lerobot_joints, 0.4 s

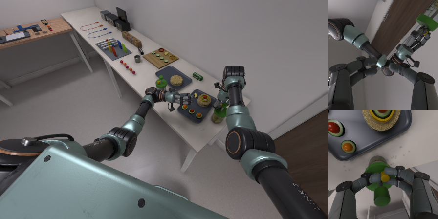R joints 54 -14 45 -16 -97 51, 663 -127 106, 5 -12 -99, 75 -65 12, 4, tips 0 -11 127, 12 10 129, -12 10 130. L joints 29 2 58 107 -92 -153, 564 32 222, 0 -97 25, 87 -13 -48, 22, tips 0 20 130, 12 -19 131, -12 -19 130. Torso joints 731. Base. Head 20 53. Camera 122 26 684, 57 21 -80, 34 -94 0
{"right_j1.pos": 53.6, "right_j2.pos": -14.1, "right_j3.pos": 44.5, "right_j4.pos": -15.7, "right_j5.pos": -96.9, "right_j6.pos": 50.5, "right_grip.pos": 3, "right_thumb_x.pos": 0.0, "right_thumb_y.pos": -10.9, "right_thumb_z.pos": 127.0, "right_index_x.pos": 11.5, "right_index_y.pos": 9.6, "right_index_z.pos": 129.4, "right_middle_x.pos": -11.5, "right_middle_y.pos": 10.0, "right_middle_z.pos": 129.8, "left_j1.pos": 28.6, "left_j2.pos": 2.2, "left_j3.pos": 57.8, "left_j4.pos": 106.5, "left_j5.pos": -92.2, "left_j6.pos": -153.2, "left_grip.pos": 17, "left_thumb_x.pos": 0.0, "left_thumb_y.pos": 19.7, "left_thumb_z.pos": 129.6, "left_index_x.pos": 11.5, "left_index_y.pos": -19.0, "left_index_z.pos": 130.9, "left_middle_x.pos": -11.5, "left_middle_y.pos": -19.3, "left_middle_z.pos": 130.4, "t1.pos": 730.8, "forward.pos": 0.0, "left.pos": 0.0, "turn_left.pos": 0.0, "pan.pos": 20.0, "tilt.pos": 52.9}

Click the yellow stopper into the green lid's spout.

{"right_j1.pos": 53.7, "right_j2.pos": -14.1, "right_j3.pos": 44.0, "right_j4.pos": -15.8, "right_j5.pos": -97.1, "right_j6.pos": 50.5, "right_grip.pos": 9, "right_thumb_x.pos": 0.0, "right_thumb_y.pos": -15.6, "right_thumb_z.pos": 127.0, "right_index_x.pos": 11.5, "right_index_y.pos": 13.2, "right_index_z.pos": 129.0, "right_middle_x.pos": -11.5, "right_middle_y.pos": 13.7, "right_middle_z.pos": 129.5, "left_j1.pos": 28.5, "left_j2.pos": 2.2, "left_j3.pos": 58.1, "left_j4.pos": 106.5, "left_j5.pos": -92.1, "left_j6.pos": -153.1, "left_grip.pos": 17, "left_thumb_x.pos": 0.0, "left_thumb_y.pos": 19.6, "left_thumb_z.pos": 129.7, "left_index_x.pos": 11.5, "left_index_y.pos": -19.3, "left_index_z.pos": 130.8, "left_middle_x.pos": -11.5, "left_middle_y.pos": -19.4, "left_middle_z.pos": 130.3, "t1.pos": 730.8, "forward.pos": 0.2, "left.pos": 0.2, "turn_left.pos": 0.0, "pan.pos": 20.1, "tilt.pos": 52.9}
